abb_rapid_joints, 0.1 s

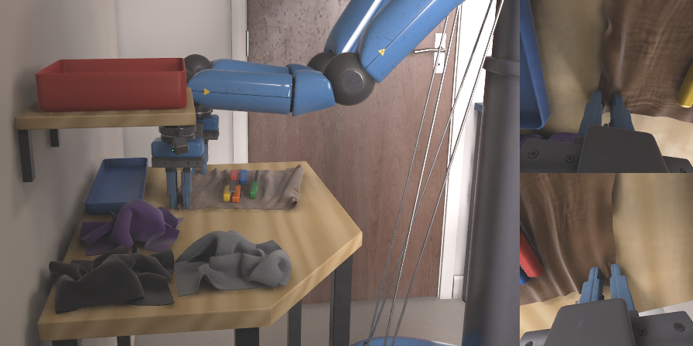R joints -12 27 72 0 -100 -69, 586 -104 13, 0 0 -100, 99 -14 0, 15. L joints -8 35 59 0 -94 -90, 632 137 13, 0 0 -100, -99 14 0, 15. Torso joints 681. Base. Camera 638 1354 402, -13 -96 -27, -99 13 0
T_ROB_R: MoveAbsJ [-12.5,27.4,72.2,-0.1,-99.5,-69.5], vmax, fine, tool0;
T_ROB_R: g_MoveTo 14.7;
T_ROB_L: MoveAbsJ [-8.1,35.1,59.0,0.0,-94.2,-90.1], vmax, fine, tool0;
T_ROB_L: g_MoveTo 15.2;
Set_torso [681.3];
Set_base [0.0,0.0,0.0];

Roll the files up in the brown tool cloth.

T_ROB_R: MoveAbsJ [-12.7,26.8,73.0,-0.2,-99.7,-69.3], vmax, fine, tool0;
T_ROB_R: g_MoveTo 10.7;
T_ROB_L: MoveAbsJ [-8.1,34.3,60.2,0.0,-94.6,-90.1], vmax, fine, tool0;
T_ROB_L: g_MoveTo 10.2;
Set_base [0.1,0.0,0.0];
